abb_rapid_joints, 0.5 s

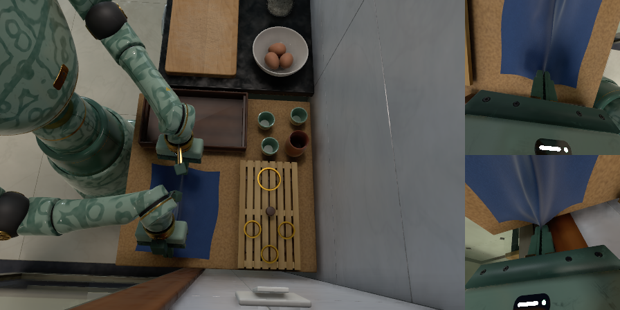R joints 21 16 -21 84 35 -117 -42, 460 -320 64, 12 -41 -90, 99 14 7, 2. L joints 34 -13 -42 58 49 -90 -17, 439 -101 60, 5 -30 -95, -99 -10 -2, 2. Torso joints 436. Base. Camera 585 -301 914, -2 31 -95, 98 22 4
T_ROB_R: MoveAbsJ [20.6,15.8,-21.3,83.9,34.6,-117.3,-41.8], vmax, fine, tool0;
T_ROB_R: g_MoveTo 1.8;
T_ROB_L: MoveAbsJ [33.6,-13.1,-41.7,58.3,48.8,-89.8,-17.4], vmax, fine, tool0;
T_ROB_L: g_MoveTo 1.8;
Set_torso [435.6];
Set_base [0.0,0.0,0.0];

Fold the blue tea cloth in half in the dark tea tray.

T_ROB_R: MoveAbsJ [12.6,14.7,-3.6,104.1,53.7,-126.3,-40.6], vmax, fine, tool0;
T_ROB_R: g_MoveTo 0.2;
T_ROB_L: MoveAbsJ [39.2,-13.9,-40.9,62.1,54.5,-104.7,-19.9], vmax, fine, tool0;
T_ROB_L: g_MoveTo 0.4;
Set_base [-0.1,0.1,0.0];
